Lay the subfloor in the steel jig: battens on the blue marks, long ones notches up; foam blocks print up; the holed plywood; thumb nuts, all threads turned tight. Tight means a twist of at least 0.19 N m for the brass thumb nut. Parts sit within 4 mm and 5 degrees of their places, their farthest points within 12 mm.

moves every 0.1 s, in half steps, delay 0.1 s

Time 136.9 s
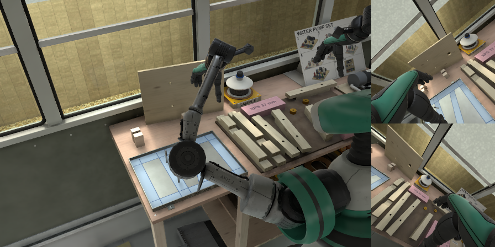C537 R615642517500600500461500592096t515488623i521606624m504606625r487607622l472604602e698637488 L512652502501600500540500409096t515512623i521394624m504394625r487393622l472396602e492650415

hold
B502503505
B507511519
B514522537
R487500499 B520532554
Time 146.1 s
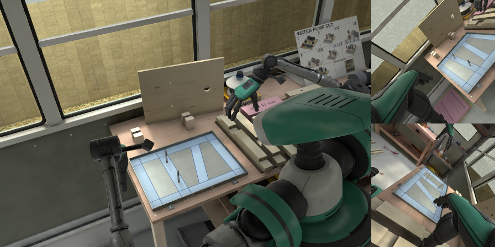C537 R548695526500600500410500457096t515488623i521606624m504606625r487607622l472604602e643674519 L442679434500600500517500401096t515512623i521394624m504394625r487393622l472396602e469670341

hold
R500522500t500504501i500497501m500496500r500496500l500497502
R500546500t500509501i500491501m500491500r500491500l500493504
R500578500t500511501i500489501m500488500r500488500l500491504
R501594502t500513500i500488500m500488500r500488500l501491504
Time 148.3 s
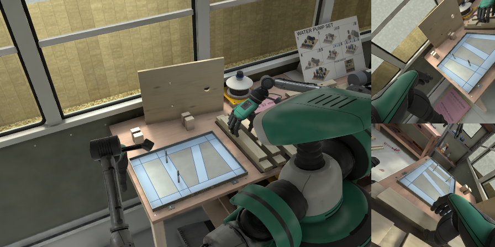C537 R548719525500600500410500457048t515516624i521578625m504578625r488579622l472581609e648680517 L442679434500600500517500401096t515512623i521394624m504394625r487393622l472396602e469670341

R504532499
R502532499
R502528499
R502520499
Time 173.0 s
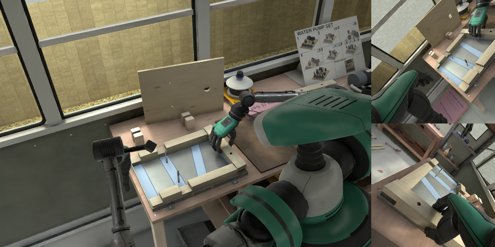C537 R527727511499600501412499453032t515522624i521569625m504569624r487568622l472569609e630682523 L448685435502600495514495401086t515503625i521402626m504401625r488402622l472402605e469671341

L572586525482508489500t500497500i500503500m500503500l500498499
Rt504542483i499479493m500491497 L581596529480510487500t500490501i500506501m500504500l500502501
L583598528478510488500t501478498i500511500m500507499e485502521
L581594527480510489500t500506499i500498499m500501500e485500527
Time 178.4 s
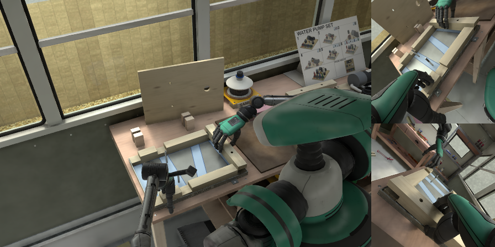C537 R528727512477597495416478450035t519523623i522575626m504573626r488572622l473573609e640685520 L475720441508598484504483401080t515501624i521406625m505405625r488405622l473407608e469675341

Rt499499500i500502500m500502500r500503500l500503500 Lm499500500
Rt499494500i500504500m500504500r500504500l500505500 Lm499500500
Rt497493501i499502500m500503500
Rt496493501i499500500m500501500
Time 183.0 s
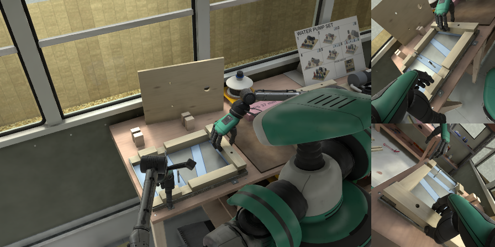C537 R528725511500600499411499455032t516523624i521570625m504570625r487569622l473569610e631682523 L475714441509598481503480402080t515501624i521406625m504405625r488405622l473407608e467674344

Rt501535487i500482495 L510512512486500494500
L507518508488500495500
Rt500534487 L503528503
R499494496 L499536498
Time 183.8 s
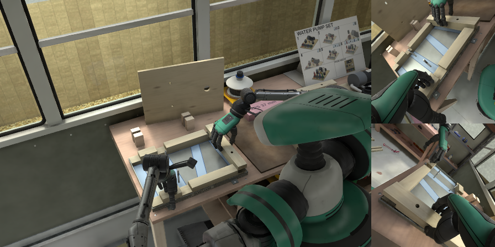C537 R528723511499600499411499455032t516524624i521571625m504570625r487569622l473569610e631681523 L477719443510597477503476403078t515501624i521406625m505409624r488406621l473407608e465675347

Rt501538485i499480494m501490497
Rt501539484i500479494 Lm499494503r500499500
R496498501 Lr500498500
Rt500539484 Lm499493503
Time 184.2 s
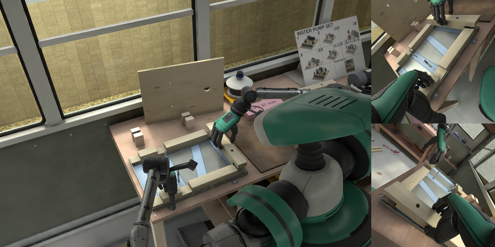C537 R529722511499600499411499455032t516524624i521571625m504570625r488569622l473569610e631680523 L477719443510597478503478403078t515501624i521406625m504409624r487406621l473406608e466675347

Rm500489496 Lm499492503
Li501498501m499491503
R494498502t500538485
R492498502 Lm499490503
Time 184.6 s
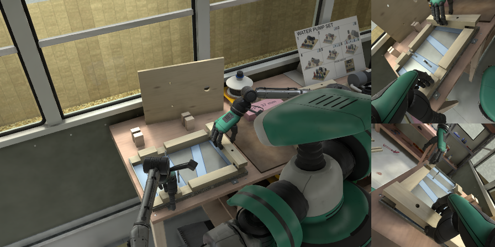C537 R528722511499600499411499455032t516524624i521571625m504570625r488569622l473569610e631680523 L477719443510597478503478403078t515501624i521406626m504408624r487404621l473406607e466675347

Lm498489503r500501500
Li501498499
Lm498488503
hold
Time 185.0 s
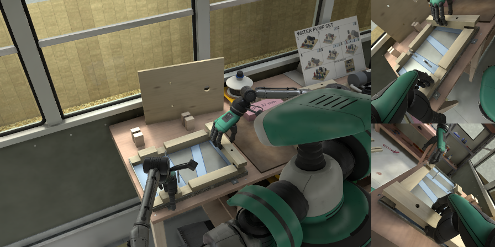C537 R528721511499600499411499455032t516524624i521571625m504570625r488569622l473569610e631680523 L477719443510597478503478402079t515501624i521405626m504409625r487405621l473406607e466675347

Lm499487503
R497502503 Li500501500m499486502
R499506504500498500500 Lm499485502
R499510502499496498500t499537485i499480494m501490497r500495499l501498499
R496508501 Lm499485502
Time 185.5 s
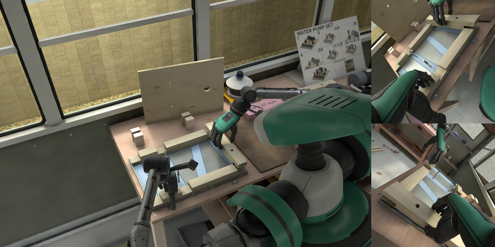C537 R529722511499600499411499454032t516524624i521571625m504570625r488569622l473569610e631681523 L477719443510597478503478403079t515501624i521405625m504408625r487405621l473406607e466675347

R492506500 Lm499484502
R492504500
R494504500
R496504501r500494498l500499500 Lm500484502
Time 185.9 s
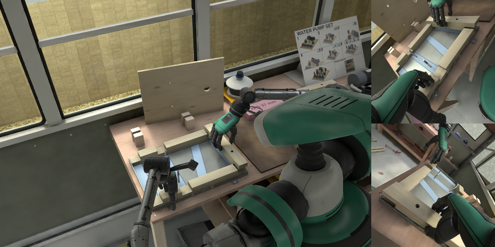C537 R528723511500600499412499453032t516524624i521571625m505570625r487570622l473569609e630681523 L477719443510597478503478403079t515501624i521405625m504408625r487405621l473406607e466675347

R497504503
hold
Lm499483502
Lm499483502
hold
R496502501500502500500
R494504500
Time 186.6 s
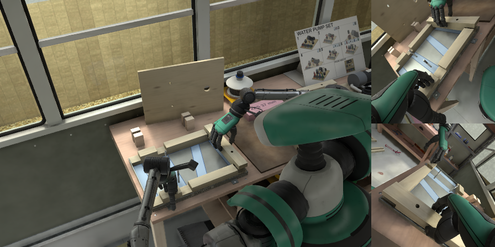C537 R528724511499600499411499454032t515524624i521571625m505570625r487570622l473569609e630681523 L477719443510597478503478403079t515501624i521405625m504408625r487405621l473406607e466675347

R494504500499502502500 Lm499483501
R494506500
R494508500 Lm500482501
R494508500
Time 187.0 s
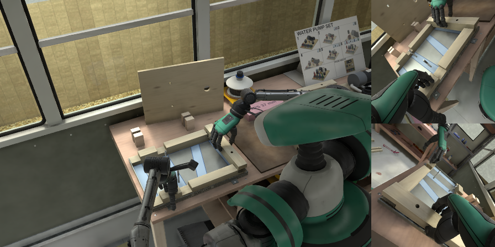C537 R528724511498600499411498455032t515523624i521570625m505570625r487569622l473569609e631682523 L477719443510597478503478403080t515501624i521405625m504407625r487405621l473406607e466675347

R494508502 L498530494
hold
hold
R494506502499500498500
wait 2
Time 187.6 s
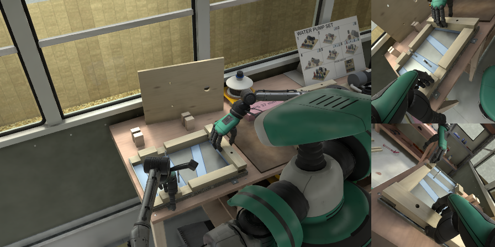C537 R528724511498600499411498455032t515523624i521570625m505570625r487569622l473569609e631682523 L477719443510597478503478403080t515501624i521405625m504407625r487405621l473406607e466675347

R494518502 L501532489
R496528501 L502534487
R496536501498500499500 L502536487
R496534501
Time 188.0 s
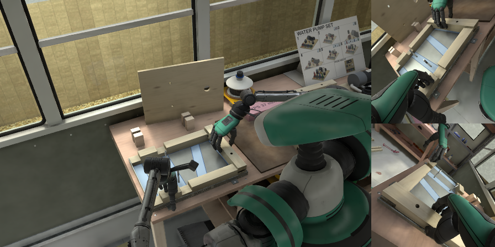C537 R528727511498600499411498455032t515524624i521570625m505570625r487570622l473569609e631683523 L477719442509597480504479402083t515501624i521405625m503401623r487405621l473406607e466675345

R496528501 Lm501489503
Lm502491503
Rt505540484i499480494m500490497l500498500 Lm502492503
Li499502501m502494504
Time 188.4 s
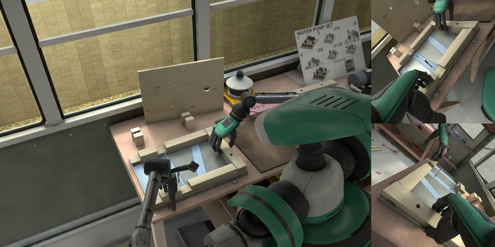C537 R528728511498600499411498455032t515523624i521570625m504570625r487570622l473569609e631683523 L477719442509598481504480402083t515501624i521404625m503401623r487405621l473405607e467675345

Rt505541483i499479494 Li499503500m502495504
R496524501500500500500 L504536491m502496504
R495524504502500501500 L504534491m503496504
R495524504502500501500 L506542486m503497505
L510562476i500499500m503499504
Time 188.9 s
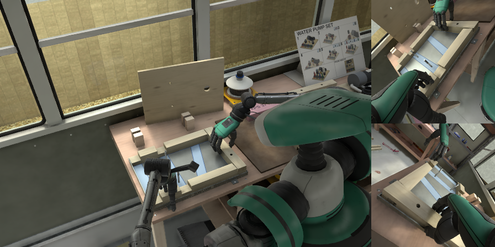C537 R528728511497600501411497454031t516523624i520570625m504570625r487569622l472569609e631683523 L477719442509598481505481402082t515501624i520407625m503400624r487405621l472405607e467675344

L511570474m503500505
L512570476478504490500m504503505
R493504504499500498500 L492504507498500499500i501500501m504505506
Lm504507506
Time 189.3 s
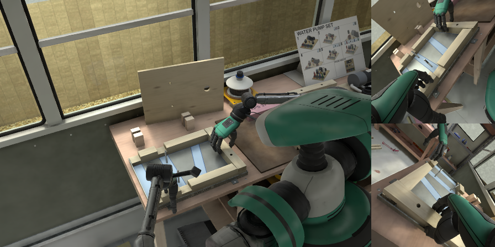C537 R528728511497600501411498454032t516524624i520570625m504570625r487569622l472569609e631683523 L477719441507599488506487401084t515501624i520405625m503398626r487405621l472405607e470675340

R493504504 Lm504508504
Lm499504499r500499500
Lm499503498
Rt503540483l500498500 Lm499504498
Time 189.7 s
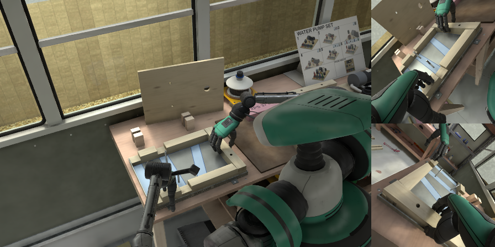C537 R527728511498600501411498454032t517523624i520570625m504570625r487569622l473568609e631683523 L476719442507599486506485401083t515501624i521405626m505401627r487404621l472405607e469675341

Rt502539484i500480494 Li500499500m499497499r500501500
L501512496491502496500i500501500m499502499
L503518495483502492500m500504500
R496508501 L505526494476504490500m500505500
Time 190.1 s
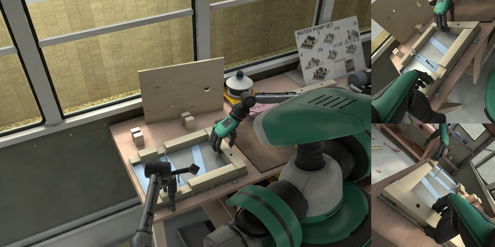C537 R527728511497600501411498454032t517523624i521570625m504570625r487569622l473568609e631683523 L476719442509598482505482402083t515501624i521406626m503399624r487405621l472405607e468675343

R498514499501500502500t502538485i499481494r501495499l500499500 L506532492472504489500t500497500i500499500m501502501
R499520496502500501500 L507536488474504491500t500491501i500502500m501504502
R500524494 Lt500501500i501500500m502506502
R500524494 L509552481t500503500m502508503
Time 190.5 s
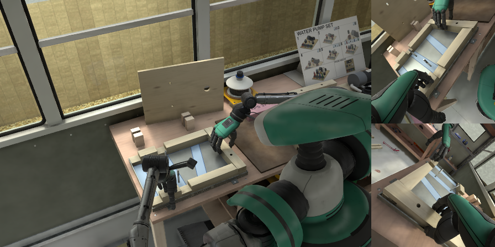C537 R528728511496600502411497454032t516523624i520570625m504570625r487569622l472568610e632683523 L477718442511596476503476403078t515496625i520406625m502400623r487405621l472405607e466675347

Rt504539484i500480494 L513570471m503509503
L513574467m503510504
R494502502500500500500 L494502502499500498500i502499500r500499500
R493504504499500498500 L492500509m504513505
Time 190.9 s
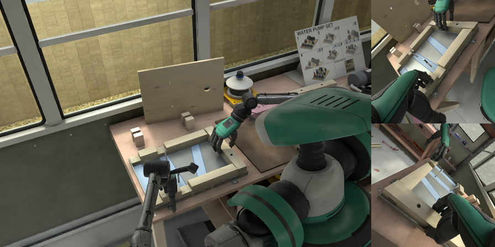C537 R528728510496600503411497454032t516523624i520570625m504570625r487569622l472568610e632683523 L477719441510598483504483402084t515501625i521404625m502399624r487405621l472405607e468675342

Lm504514504
Li500500501m500500499
Lm499498500
R498504499t501529490i500486496m500493497r500496499 L501504496i499501500m499498499r500501500
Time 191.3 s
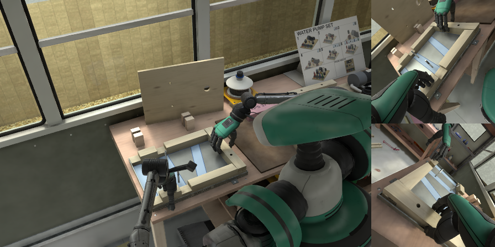C537 R527728511496600503412498453032t517523624i520570625m504570625r488569622l472568609e632683523 L476718443511598481504481402079t515501625i522404626m505408625r487404621l472405607e467676344

Rt500509498i500496499m500498499r500499500 L501498498489502499500m499498500
R498498499t500499500i500501500m500501500r500501500l500501500 L503494497485502498500
R498478499t500499500i500502500m500502500r500502500l500502500 L503488497482502497500
R499460498i500501500m500501500r500501500 L501488498486502496500
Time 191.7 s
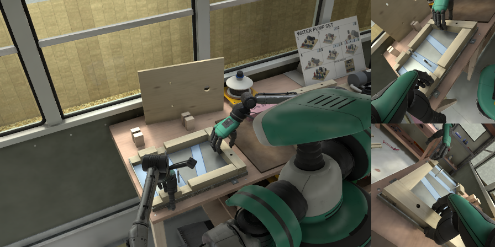C537 R527726511496600502411498454036t517520624i521571625m504571625r488570622l473569609e632683523 L477717442512596473503473404080t515501625i521406625m504405625r487405621l472405607e465675348

R507464496t500501500i500501500m500501500r500502500l500502500 L502490499
R517482493500502500500t500497499i500505500m500505500r500506500l500506500 L502496499498500499500
R526492488498504499500t499490500i500511500m500511500r500511500l500512500 L500500500498500501500
R535492486497504497500t499486500i500516500m500515500r500514500l500518500 L500500500
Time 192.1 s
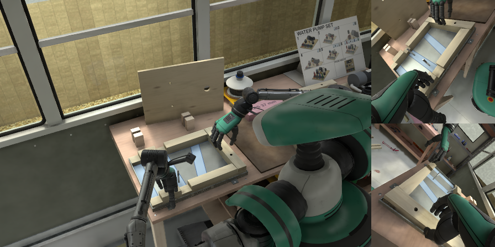C537 R531721509496600502411498455050t516514624i521579625m504579625r488578622l473579610e634681522 L477716442513594470502469405080t515501625i521406625m504406625r487405621l472405607e464675350

R543490483497504497500t499485500i500517500m500517500r500516500l500517498
R544490481497504497500i500510500m500511500l500511498
R544490481497504497500m500505500
R541490482497504497500t500498500
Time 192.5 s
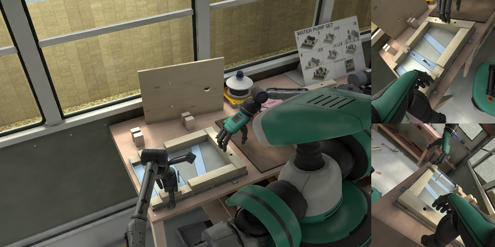C537 R539719506498600501409499458074t515502624i521592625m504592625r488592622l473591608e643680520 L477716442512594470502469405080t515501625i521406625m504406625r487405621l472405607e464675350

R530492487
R519496493
R510498497499500498500
R504500499
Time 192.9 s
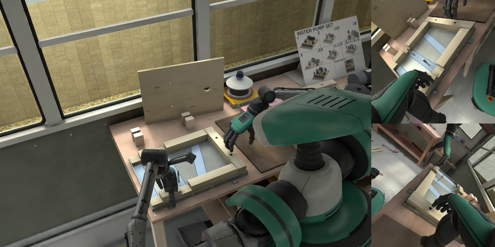C537 R543718504499600500409500459075t515502624i521592625m504592625r488592622l473592608e647679518 L477716442512594470502469405080t515501625i521406625m504406625r487405621l472405607e464675350

hold
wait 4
R502500499
R504500499
hold
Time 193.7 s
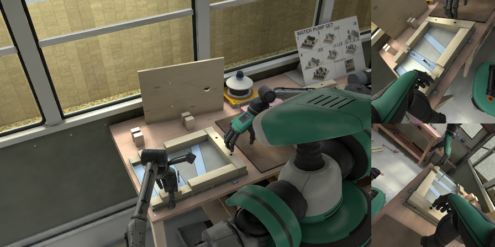C537 R544718504500600500409500459075t515502624i521592625m504592625r488592622l473592608e647679518 L477716442512594470502469405080t515501625i521406625m504406625r487405621l472405607e464675350

hold
hold
R502508499 L497504503504498501500
R506514498500502500500 L495506506509498502500
R506518498 L497510505
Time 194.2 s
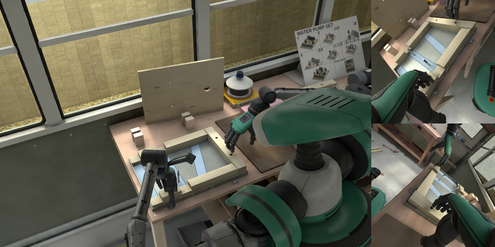C537 R544719504500600500409500459075t515502624i521592625m504592625r488592622l473592608e648679517 L476717442512596473503473404080t515501625i521406625m504406625r487405621l472405607e464675349

R503518497 L501512502
R501518498 L501518498
R499520498 L502522493
R499520498 L503528489
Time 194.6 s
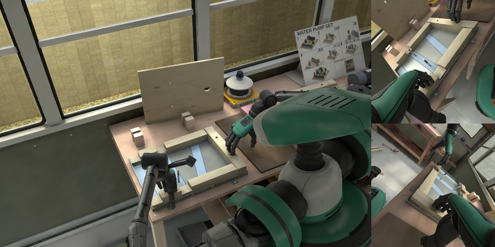C537 R544722503498600500409498460075t515502624i521592625m504591624r488592622l473592608e649680517 L476718443511596476503475403079t515501625i521405625m504407624r487405621l472405607e465676348

R501528498 L506536484m501498502
R503544495m500501501e504500499 L508554477m501498502
R504560493i501500501e502504499 L512568469
R502562493m501501502 L511570472i501502501m502499503
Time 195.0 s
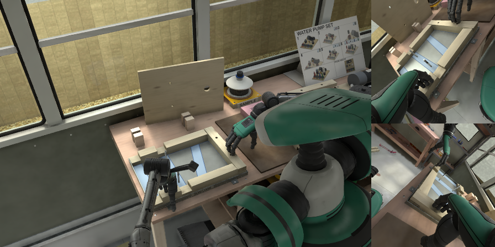C537 R545723503493600500408493460075t515502624i520592624m503591624r488592622l473592608e651679516 L477719441509598482504482402082t515501625i520402624m503404623r487405621l472405607e467675343

R491500505500500494500t500502500i502497501m501499502r500499500l499500500 L490502509497500497500i501504502
Rm502498503l499500500 L488498516i502506502m503502505
Ri502496501m502497503l499500500 Lm503501504
R502500499502498493500i500499500m500499500l500501500 L503502497489502499500i500501500m500501501
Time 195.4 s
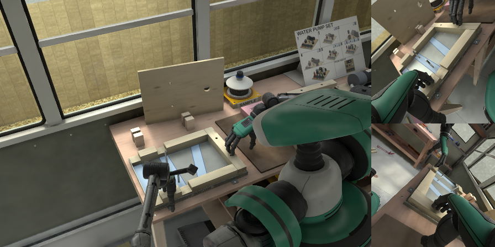C537 R543723503493600499408493460071t515503624i522589626m505589626r488591622l472591609e650679516 L475719443510598484505484401079t515501625i521407626m506406626r487405621l472405607e468676343

Ri499501500 Li500499500m499499500
R502494499t500498500i499503499m499502499r500501500l500503499 L501498498i500499499m499501499
R498480501i500503500 L498484501
R498466501 L498470501
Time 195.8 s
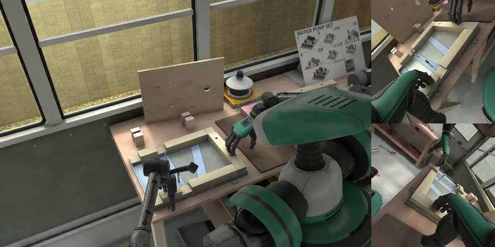C537 R544721503495600499408495460074t515502624i521591625m504592626r488592622l472593608e650679516 L476718442509598481504481402080t515501625i521406625m504405626r487405621l472405607e467676344

R500460500 L500462500
R512470505t500508500i500493500m500494500r500496500l500495502 L494462495500500500500
R529484514500502500500t500513500i500489500m500489500r500490500l500489501 L481466493502498501500
R557496531501504498500t500512500i500489500m500488500r500489500l500488501 L461456488505496503500
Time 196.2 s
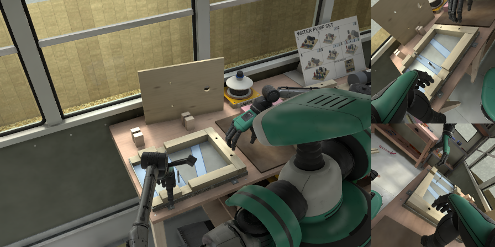C537 R546715504495600499408495460063t515508624i521586626m504587626r488588622l472588609e652677515 L474710442509598482504481402080t515501625i521406625m504405626r487405621l472405607e467674344

R587500548501506498500t500505500i500496500m500495500r500495500l500496500 L438440480508494506500
R609500560501508498500t500499500r500495500l500498500 L422422475510492507500
R621500565499510496500t500507500i500496500m500498500 L413414471510490507500
R624500568501510496500t500501500i500498500r500498499 L411412472510490507500
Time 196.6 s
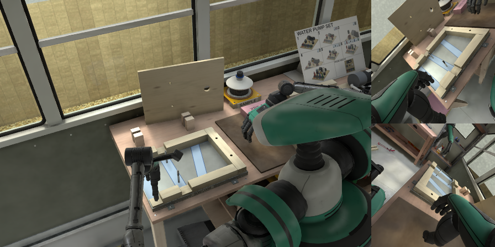C537 R566715515497600500406497465052t515513624i521581626m504581626r488580622l473581609e668674502 L460696437506599489510488401080t515501625i521406625m504405626r487405621l472405607e469673341

R626502570501508496500t500506500i500496500 L414416475511492509500
R624502570501508496500t500499500i500499500e546494435 L427430479510492507500
R619502566500508494500t500499500 L447448484508494506500
R600502557501508496500 L468470490
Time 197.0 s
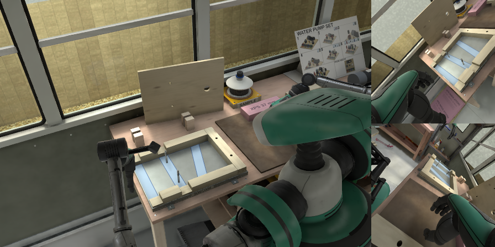C537 R590715529499600501404500471047t515516624i521578626m504579626r488579621l473581609e678672489 L445682433502600496516496401080t515501625i521406625m504405626r487405621l472405607e469671341

R577506542 L486488496
R547504526499502496500
R520502511r500499500
R505500503
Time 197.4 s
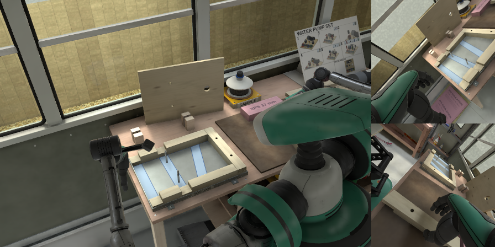C537 R602716535501600500404501473048t515515624i521578626m504579626r488579621l473581609e680671485 L443680433501600496517496401080t515501625i521406625m504405626r487405621l472405607e469671341

L500500500
hold
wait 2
R496508501501502502500
R494516500
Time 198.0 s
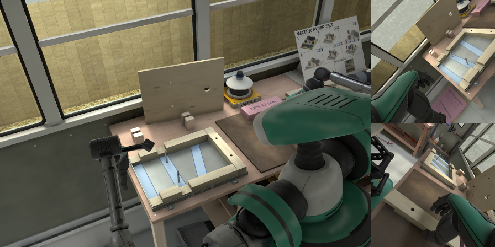C537 R601716535501600501404502473048t515515624i521578626m504579626r488579621l473581609e680671485 L443680433501600496517496401080t515501625i521406625m504405626r487405621l472405607e469671341

R494528500
R494534500501500502500
R494540500
R496538501
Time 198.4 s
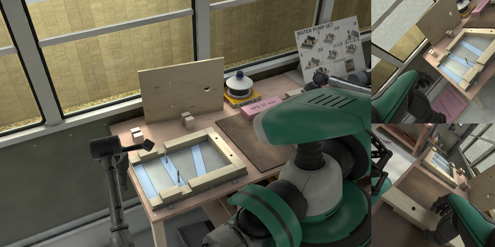C537 R600722535500600501403500474048t515515624i521578626m504579626r488579621l473581609e680671485 L443680433501600496517496401080t515501625i521406625m504405626r487405621l472405607e469671341

R498530501
R500518500t500503500i500497500m500497500r500498500l500498500
R500508500t500508500i500491500m500491500r500492500l500492500
Rt500511500i500488500m500488500r500489500l500489500
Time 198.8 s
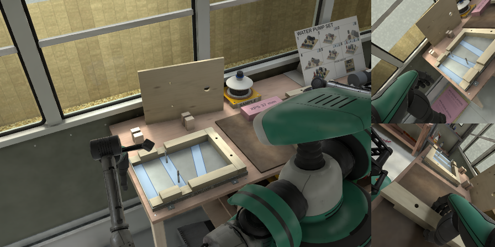C537 R600727535500600501404500474042t515518624i521575626m504576626r488576621l473578609e680671486 L443680433501600496517496401080t515501625i521406625m504405626r487405621l472405607e469671341

Rt500511500i500494500m500489500r500489500l500489500
Rt500499500m500499500r500495500l500496500
Rt501517496i499491498m500497498r500499500l500497500
Rt503535488i499482494m501493496r500497499
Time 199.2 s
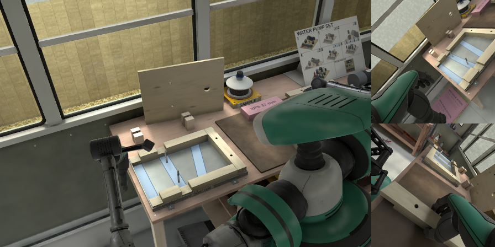C537 R600727535500600501404500474034t515520625i521570626m504570626r487569622l473569609e680671486 L443680433501600496517496401080t515501625i521406625m504405626r487405621l472405607e469671341

Rt505545480i499476491m501489495r500495499
R499498498l500497499
R499486498t504544480i499473491m500487496
R495470497r501494498
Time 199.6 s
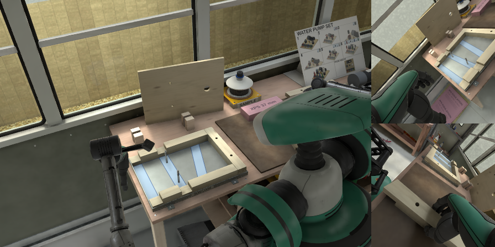C537 R600726535500600501404500474031t518524624i520571626m504570625r487568622l472567609e680671486 L443680433501600496517496401080t515501625i521406625m504405626r487405621l472405607e469671341

R479454492t501541482
R455448482498498501500t500537485i501475492m501488496r501495499
R422456468498496501500t499533487i501478493m501490496r501497499
R395470460500496500500t498530489i501480494m501491497
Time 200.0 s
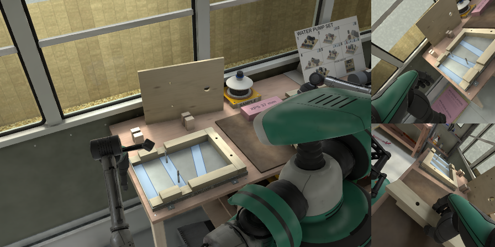C537 R591718531500600500404500473031t518523624i521571626m504569625r488568621l472566609e678671489 L443680433501600496517496401080t515501625i521406625m504405626r487405621l472405607e469671341

R373482451500494500500t497527491i500482495m501492497r500497499
R364486448499494498500t497526492m501492498r500498499l501500500
R362488446500494500500t497526492i499483495m500493498
R362488446500494500500t498528491
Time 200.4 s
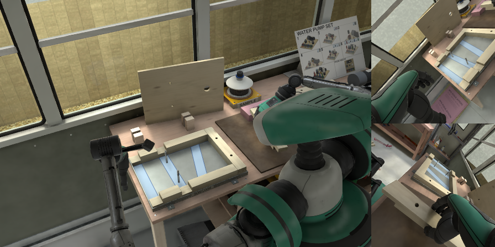C537 R565715522501600500405501469032t516522624i522569626m504569625r488569621l473568609e665674505 L443680433501600496517496401080t515501625i521406625m504405626r487405621l472405607e469671341

R362488446500494500500t499530490i499483495m500492497e388516582
R362488446500494500500t500533488i499481494m501491497e380510574
R362490446500494500500t500535487i499480494l500499500e372504562
R362492446500494500500t500536487m500490497e360504549
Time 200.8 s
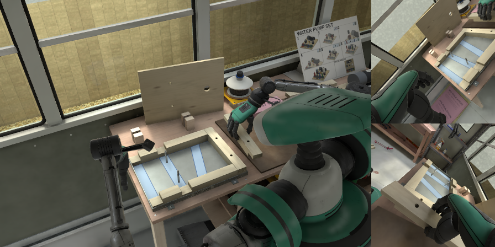C537 R538713511502600500406502465032t515522624i521569626m504569625r488569621l473568609e640677521 L443681433501600496517496401080t515501625i521406625m504405626r487405621l472405607e469672341

R362488446500494500500m500490497e358498535
R364490446501494502500e354494519
R362490446502494501500e358492506
R360488449502494501500t501534488e354490490
